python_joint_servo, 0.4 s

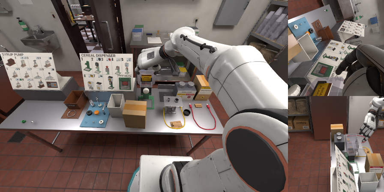R joints -3 -7 107 -116 -66 80, 581 161 394, 54 3 -84, -3 100 1, 59, tips 21 11 176, 21 119 178, 9 62 105, -14 58 93, -30 55 84. Torso joints 472. Base. Camera 21 159 778, 68 2 -73, 3 -100 0
arm.servo_j([-0.050, -0.126, 1.872, -2.018, -1.160, 1.398])
arm.gripper.move(0.059)
arm.move_thumb(0.021, 0.011, 0.176)
arm.move_index(0.021, 0.119, 0.178)
arm.move_middle(0.009, 0.062, 0.105)
arm.move_ring(-0.014, 0.058, 0.093)
arm.move_little(-0.030, 0.055, 0.084)
torso.move(0.472)
base.move(0.000, 0.000, 0.000)

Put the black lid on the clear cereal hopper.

arm.servo_j([-0.055, -0.215, 1.889, -2.038, -1.222, 1.487])
arm.gripper.move(0.056)
arm.move_thumb(0.021, 0.013, 0.177)
arm.move_index(0.021, 0.120, 0.178)
arm.move_little(-0.029, 0.055, 0.084)
